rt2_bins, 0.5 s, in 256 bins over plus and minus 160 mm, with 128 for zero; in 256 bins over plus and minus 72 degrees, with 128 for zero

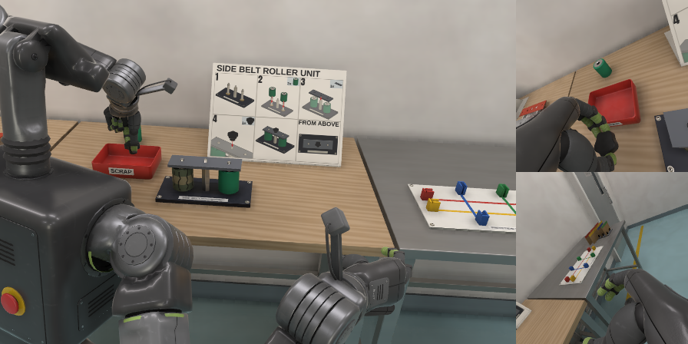R 204 -507 205, 81 40 -42, 44 -90 -2, 63, tips 15 8 124, 23 86 126, 6 86 125, -10 40 66, -21 39 60. L 424 120 155, 1 0 -100, -67 -74 0, 28, tips 15 -24 124, 24 -67 125, 6 -68 125, -10 -43 56, -22 -42 51. Base. Camera -345 -558 643, 80 34 -49, 42 -91 5

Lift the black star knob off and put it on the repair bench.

0 127 128 128 128 128 128 83 128 128 128 128 128 128 128 128 128 128 128 128 128 128 128 103 169 79 128 128 94 221 127 125 127 128 129 128 128 129 128 128 128 128 128 128 128 128 128 128
